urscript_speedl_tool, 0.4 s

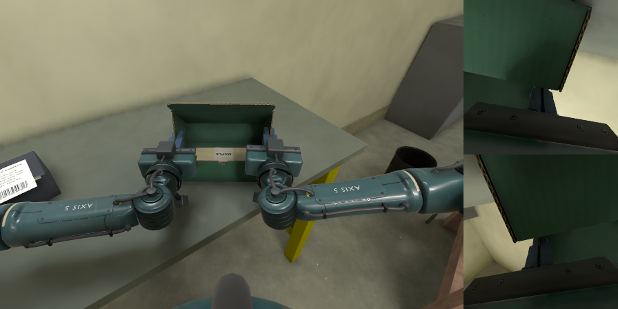R 90 321 434, 5 -1 100, -100 -3 5, 3. L -131 331 434, 0 3 100, -100 1 0, 3. Base. Head 0 42. Camera 436, 0 67 74, 100 0 0

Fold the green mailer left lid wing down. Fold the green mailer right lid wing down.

speedl(in_tool([-0.001, -0.004, -0.002, -0.01, -0.01, 0.00]), a=5) # right
rq_move(200) # right
speedl(in_tool([0.001, -0.002, -0.001, 0.00, 0.00, 0.00]), a=5) # left
rq_move(248) # left
set_base([0.000, 0.000, 0.000])
set_head([0.00, 0.00])
